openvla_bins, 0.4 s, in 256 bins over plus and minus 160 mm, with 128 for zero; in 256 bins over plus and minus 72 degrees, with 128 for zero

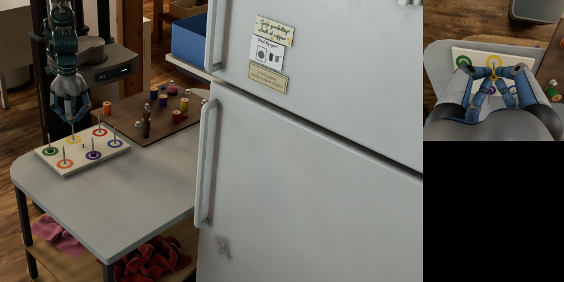R -461 -80 1706, -7 84 53, 99 -1 14, 17, tips 0 -17 158, 18 0 158, 0 19 157, -17 0 158. Camera 988, 7 -84 -54

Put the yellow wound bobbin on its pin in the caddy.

126 152 144 128 128 128 3 128 128 128 128 128 128 128 128 128 128 128 128
